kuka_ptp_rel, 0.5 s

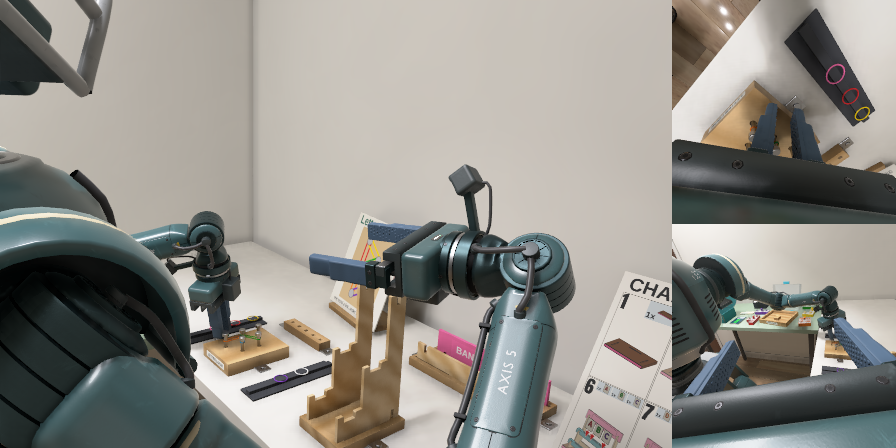R joints 41 30 -14 103 -52 88 -52, 391 -98 340, -32 95 -7, 94 32 9, 110. L joints 26 53 -25 107 -131 98 152, 453 363 46, 18 11 -98, 80 56 21, 18. Torso joints 377. Base. Camera -10 -586 530, 59 77 -25, 80 -60 3

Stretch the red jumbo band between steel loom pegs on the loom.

L: PTP_REL {A1 -0.74, A2 0.90, A3 0.65, A4 0.20, A5 0.59, A6 -0.49, A7 -0.35}
L: GRIP(23.9)
